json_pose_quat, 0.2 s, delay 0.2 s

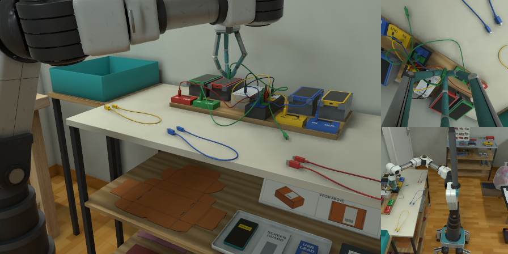R 705 -193 157, 15 0 -99, -5 100 -1, 2, tips 0 -12 198, 4 4 199, -3 4 197. Base. Camera -305 -700 403, 78 51 -36, 55 -84 0
{"arm": {"position": [0.705, -0.193, 0.157], "rotation": [0.073, -0.023, 0.997, -0.003], "gripper": 0.002, "thumb": [0.000, -0.012, 0.198], "index": [0.004, 0.004, 0.199], "middle": [-0.003, 0.004, 0.197]}, "base": [0.000, 0.000, 0.000]}

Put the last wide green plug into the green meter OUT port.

{"arm": {"position": [0.728, -0.115, 0.114], "rotation": [0.150, -0.002, 0.989, -0.001], "gripper": 0.043, "thumb": [0.000, 0.017, 0.186], "index": [-0.030, -0.018, 0.178], "middle": [0.026, -0.015, 0.180]}}
